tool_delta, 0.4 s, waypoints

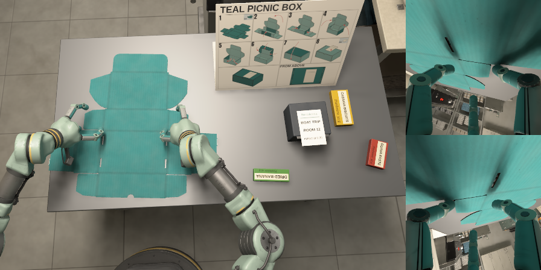R -83 978 296, -27 79 55, -80 -50 33, 78, tips 0 -47 147, 41 24 147, -41 23 147. L -381 977 300, 28 79 54, -81 50 -31, 80, tips 0 48 146, 42 -24 146, -42 -24 146. Base. Camera 1016, 0 97 25, 100 0 0

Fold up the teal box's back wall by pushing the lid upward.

R562500475502513487501t500498500i501500500m499500500 L548541456495508504501t500501500i500500500m500500500 B500500500
